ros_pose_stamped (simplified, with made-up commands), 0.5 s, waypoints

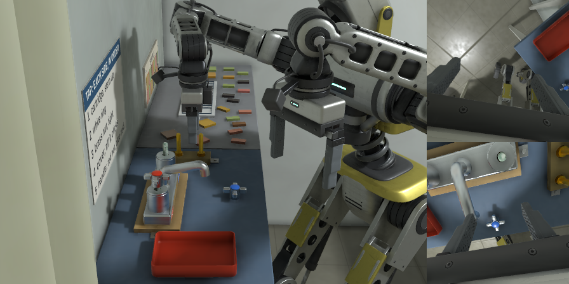R 379 -187 164, 0 0 -100, -58 -82 0, 71. L 477 292 317, 0 0 -100, 0 -100 0, 110. Base. Camera 1023 858 728, -50 -75 -43, -83 56 0
right_pose: {position: {x: 0.3795, y: -0.1874, z: 0.1638}, orientation: {x: -0.953, y: 0.303, z: -0.001, w: 0.001}}
right_gripper: {position: 0.0708}
left_pose: {position: {x: 0.4773, y: 0.2925, z: 0.3166}, orientation: {x: 1.000, y: 0.000, z: 0.000, w: 0.000}}
left_gripper: {position: 0.1100}
base: {forward: 0.0000, left: 0.0000, turn_left: 0.000}

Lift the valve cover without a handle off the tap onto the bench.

right_pose: {position: {x: 0.4247, y: -0.2476, z: 0.1039}, orientation: {x: -0.955, y: 0.297, z: -0.001, w: -0.001}}
left_pose: {position: {x: 0.4768, y: 0.2922, z: 0.3164}, orientation: {x: 1.000, y: 0.000, z: 0.000, w: 0.000}}
base: {forward: -0.0006, left: 0.0000, turn_left: 0.000}
